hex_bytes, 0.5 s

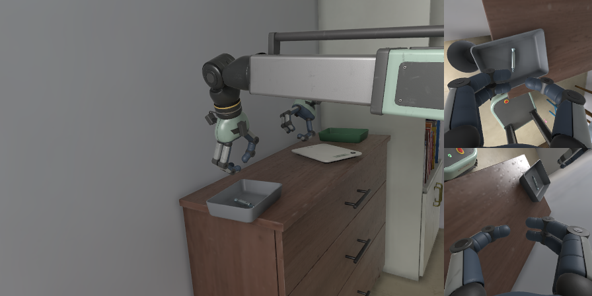R 214 222 1064, -48 64 -60, -74 -66 -12, 23, tips 0 -21 129, 12 19 130, -12 19 130. L 24 230 791, 11 94 33, 76 -29 58, 20, tips 0 19 129, 12 -18 131, -12 -18 131. Camera 348, -2 22 97, 100 9 0

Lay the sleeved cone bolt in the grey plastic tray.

800801801800800800D0C8008008008008008008008008007E97CF6F36538E080BD66800800800800800800800800800
